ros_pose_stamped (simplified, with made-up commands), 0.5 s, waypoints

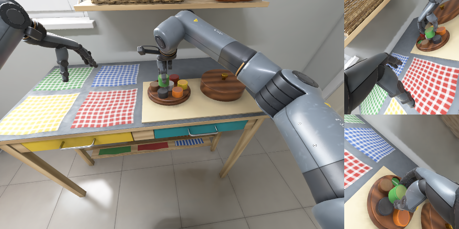R 695 38 893, -1 -1 -100, 99 12 -1, 43, tips 16 17 123, 26 76 125, 6 76 124, -13 42 57. L 601 331 972, 0 0 -100, -91 42 0, 96, tips 17 13 122, 29 -106 123, 6 -107 125, -18 -107 121. Base. Head 0 45. Camera 132 0 1216, 71 0 -71, 0 -100 0
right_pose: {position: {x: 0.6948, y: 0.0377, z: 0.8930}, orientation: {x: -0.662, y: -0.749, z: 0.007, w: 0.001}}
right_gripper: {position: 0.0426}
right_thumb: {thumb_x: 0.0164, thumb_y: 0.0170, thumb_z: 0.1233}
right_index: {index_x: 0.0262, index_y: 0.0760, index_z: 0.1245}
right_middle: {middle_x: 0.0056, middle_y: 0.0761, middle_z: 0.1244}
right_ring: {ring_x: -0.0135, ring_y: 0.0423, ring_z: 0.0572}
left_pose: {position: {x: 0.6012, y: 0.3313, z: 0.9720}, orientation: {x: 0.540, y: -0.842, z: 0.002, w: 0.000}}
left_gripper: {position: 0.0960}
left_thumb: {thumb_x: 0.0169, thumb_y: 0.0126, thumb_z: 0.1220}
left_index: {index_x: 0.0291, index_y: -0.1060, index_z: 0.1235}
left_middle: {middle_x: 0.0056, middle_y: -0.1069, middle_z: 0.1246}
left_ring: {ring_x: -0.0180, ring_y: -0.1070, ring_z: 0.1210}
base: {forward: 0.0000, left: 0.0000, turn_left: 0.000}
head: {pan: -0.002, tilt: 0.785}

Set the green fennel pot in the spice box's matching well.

right_pose: {position: {x: 0.7670, y: 0.0525, z: 0.8888}, orientation: {x: -0.662, y: -0.749, z: 0.003, w: -0.001}}
right_gripper: {position: 0.0278}
right_thumb: {thumb_x: 0.0178, thumb_y: 0.0329, thumb_z: 0.1205}
right_index: {index_x: 0.0253, index_y: 0.0669, index_z: 0.1230}
right_middle: {middle_x: 0.0056, middle_y: 0.0678, middle_z: 0.1225}
right_ring: {ring_x: -0.0133, ring_y: 0.0415, ring_z: 0.0578}
left_pose: {position: {x: 0.6012, y: 0.3312, z: 0.9721}, orientation: {x: 0.540, y: -0.842, z: 0.002, w: 0.000}}
head: {pan: 0.000, tilt: 0.785}
